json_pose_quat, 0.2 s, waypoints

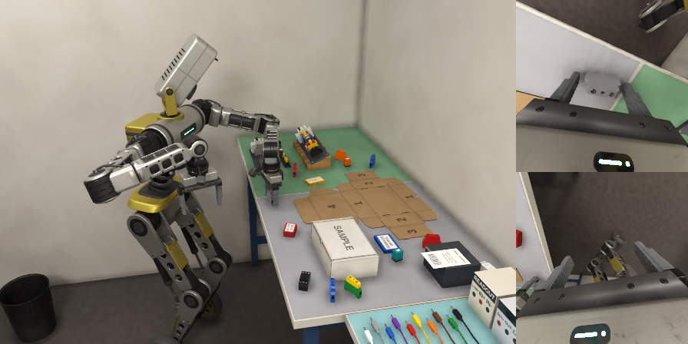R 311 -301 175, 0 0 -100, -67 -74 0, 110. L 415 75 22, -1 0 -100, -63 78 0, 78. Base. Camera 951 -1392 896, -34 83 -44, 93 36 -4
{"right": {"position": [0.311, -0.301, 0.175], "rotation": [0.001, -0.932, 0.362, 0.000], "gripper": 0.110}, "left": {"position": [0.415, 0.075, 0.022], "rotation": [0.003, 0.334, -0.943, -0.001], "gripper": 0.078}, "base": [0.000, 0.000, 0.000]}

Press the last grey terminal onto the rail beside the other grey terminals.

{"left": {"position": [0.415, 0.075, 0.020]}}
